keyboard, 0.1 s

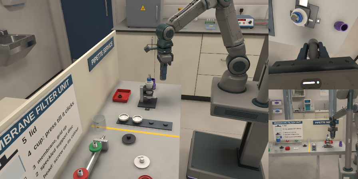R 140 463 972, 0 100 0, -12 0 99, 32. Camera 612, -1 49 87, 100 3 0

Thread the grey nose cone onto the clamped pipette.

> a14 r17 s7 q2 x10
